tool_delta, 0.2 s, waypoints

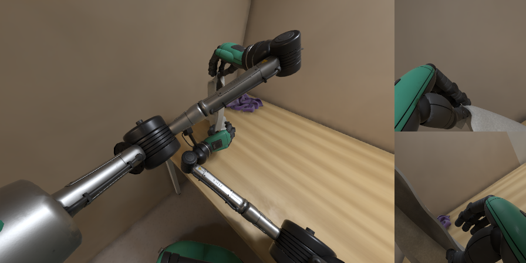R 90 377 412, 14 26 96, 97 -25 -7, 38, tips 15 21 125, 21 73 125, 4 73 125, -13 74 121, -27 76 109. L 73 177 467, -34 81 48, 47 59 -66, 0, tips 12 -39 125, 22 -50 125, 4 -51 127, -13 -47 122, -28 -49 109. Base. Head 9 38. Camera 500, -1 70 71, 100 2 0

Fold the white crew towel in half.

R500504503500500500501t500500500i500500501m500500500r500500500l500500500 L500500500t506476490i498512495m501510494r500499500l500499500 B500500500
